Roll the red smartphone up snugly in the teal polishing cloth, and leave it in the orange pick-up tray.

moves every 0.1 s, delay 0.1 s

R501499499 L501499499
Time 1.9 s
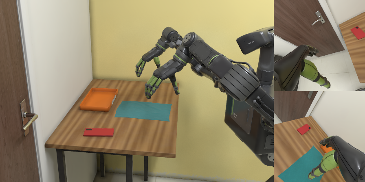C522 R516643648500600501402500480096t515488623i521606624m504606625r487607622l472604602e587645682 L523625541500600500598500520096t515512623i521394624m504394625r487393622l472396602e574589474

R501497499 L501497499
R501491499e500493500 L501492499e500492501
R501483499e500486500 L501484499e499484501
R501477499e500480500 L501477499e499478501
R501473499e500475500 L501473499e500476502
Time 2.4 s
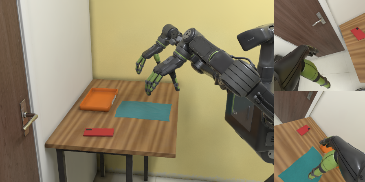C522 R516639648500600501402500480096t515488623i521606624m504606625r487607622l472604602e587641682 L523620541500600500598500520096t515512623i521394624m504394625r487393622l472396602e574586474

R501472499e500473500 L501472499e501476502
R501475499e500477500 L502476499e500478502
R501477499e500479500 L502478499e500479502
R501478499e500480500 L501478499e500479502
R501479499e500482500 L501479499e499480501
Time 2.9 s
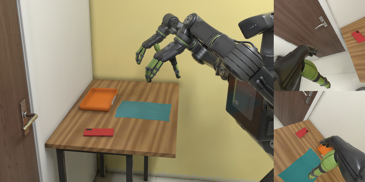C522 R516625648500600501402500480096t515488623i521606624m504606625r487607622l472604602e587628682 L523607541500600500598500520096t515512623i521394624m504394625r487393622l472396602e574573474

R501479499e499482500 L501480499e499480501
R501479499e499482500 L501480499e499480501
R501479499e500482500 L501480499e500479501
R501482499e499486499 L502483499e499480500
R502489499e499493499 L502489499e498486500
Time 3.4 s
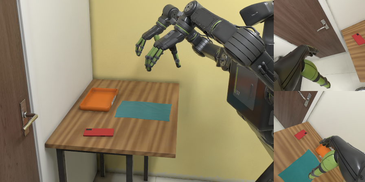C522 R515615648500600501402500480096t515488623i521606624m504606625r487607622l472604602e587617682 L523597542500600500598500520096t515512623i521394624m504394625r487393622l472396602e574562474

hold
hold
R501498499
L502497499
hold
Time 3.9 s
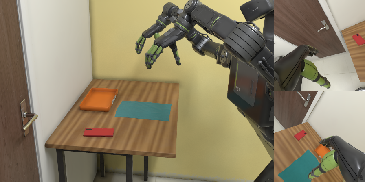C522 R515613648500600501402500480096t515488623i521606624m504606625r487607622l472604602e587615682 L523595542500600500598500520096t515512623i521394624m504394625r487393622l472396602e574559474

hold
R499501499
R496506499499500500500
R492512499498499500500e497510498
R487518498497499499500e494514497
R483524496496498499500e493516496
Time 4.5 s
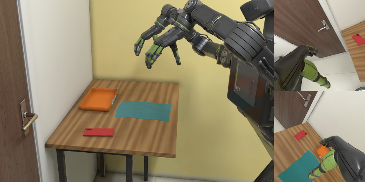C522 R513616648500600499402500479096t515488623i521606624m504606625r487607622l472604602e587617682 L523595541500600500598500520096t515512623i521394624m504394625r487393622l472396602e574559474

R480531494496498499500e493520495
R477535490497497500500e490521493
R475540486497496500500e488523491
R474544481497495500500e486523489
R474546476498494500500e485522488
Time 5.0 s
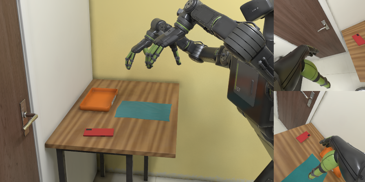C522 R501634644503600493403501474096t515488623i521606624m504606625r487607622l472604602e582626679 L523595542500600500598500520096t515512623i521394624m504394625r487393622l472396602e574559474

R475547471499493500500e483522486
R477547466500492501500e482521484
R480546463500491501500e482519483
R482544461501491502500e482516483
R485540461502490503500e483514483
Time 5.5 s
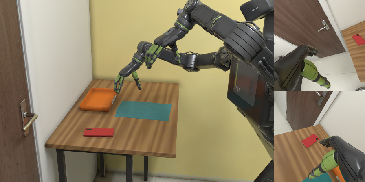C522 R488660628505599491408501461096t515488623i521606624m504606625r487607622l472604602e572637671 L523595541500600500598500520096t515512623i521394624m504394625r487393622l472396602e574559474

R489535461503490503500e484511484
R491530464503491503500e485509485
R494525468503492503500e486507486
R496520473503492503500e489505488
R498514479502494503500e492504491
